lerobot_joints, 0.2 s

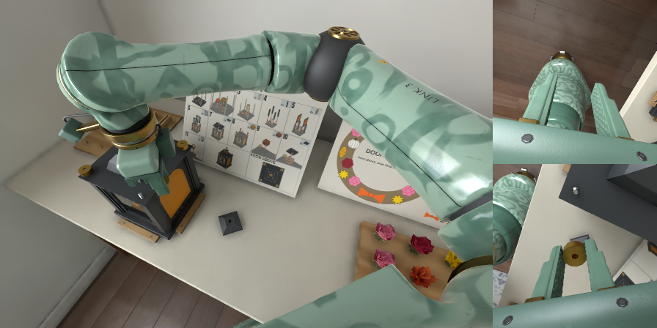R joints 98 6 -86 95 130 -116 -136, 418 43 244, -1 -1 -100, 100 -10 -1, 25. L joints 74 95 -72 140 118 -102 -52, 299 370 198, 0 -1 -100, 77 -63 0, 40. Torso joints 309. Base. Head -20 51. Camera 149 -26 579, 59 -22 -78, -35 -94 0
{"right_j1.pos": 98.3, "right_j2.pos": 5.5, "right_j3.pos": -85.7, "right_j4.pos": 94.7, "right_j5.pos": 129.5, "right_j6.pos": -116.3, "right_j7.pos": -136.4, "right_grip.pos": 22, "left_j1.pos": 74.2, "left_j2.pos": 94.6, "left_j3.pos": -72.2, "left_j4.pos": 139.8, "left_j5.pos": 118.3, "left_j6.pos": -101.7, "left_j7.pos": -52.1, "left_grip.pos": 37, "t1.pos": 309.4, "forward.pos": 0.0, "left.pos": 0.0, "turn_left.pos": 0.0, "pan.pos": -20.5, "tilt.pos": 51.0}

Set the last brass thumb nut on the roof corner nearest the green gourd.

{"right_j1.pos": 96.7, "right_j2.pos": -1.4, "right_j3.pos": -83.5, "right_j4.pos": 85.0, "right_j5.pos": 128.3, "right_j6.pos": -118.8, "right_j7.pos": -146.3, "right_grip.pos": 11, "left_j1.pos": 74.2, "left_j2.pos": 94.7, "left_j3.pos": -72.2, "left_j4.pos": 139.7, "left_j5.pos": 118.3, "left_j6.pos": -101.6, "left_j7.pos": -52.2, "left_grip.pos": 37, "t1.pos": 309.4, "forward.pos": -0.1, "left.pos": -0.2, "turn_left.pos": 0.0, "pan.pos": -20.4, "tilt.pos": 51.0}
